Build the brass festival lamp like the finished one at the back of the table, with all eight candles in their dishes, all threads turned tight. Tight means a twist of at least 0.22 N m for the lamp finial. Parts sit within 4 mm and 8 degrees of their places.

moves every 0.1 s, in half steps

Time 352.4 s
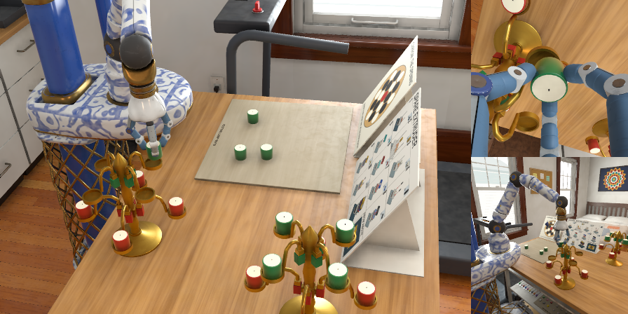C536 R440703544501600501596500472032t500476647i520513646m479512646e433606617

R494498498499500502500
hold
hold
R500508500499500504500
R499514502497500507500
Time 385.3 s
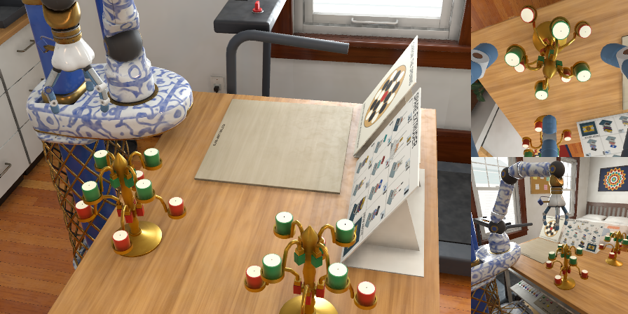C536 R407664538500600500588500547109t500437647i554531647m446531647e418602618

done
